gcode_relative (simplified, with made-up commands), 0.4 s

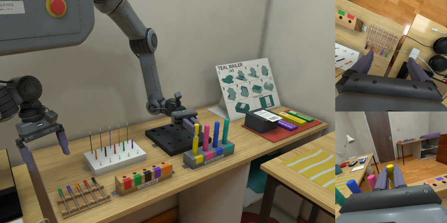R -187 -491 155, -91 42 0, 42 91 0, 18. L -11 -13 170, -24 -6 -97, 4 100 -7, 94. Base. Camera -712 268 624, 60 -69 -40, -74 -67 2

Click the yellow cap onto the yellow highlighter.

T1 G91 G1 X-1.5 Y-1.0 Z-1.2 A0.0 B0.0 C0.0 S0.0
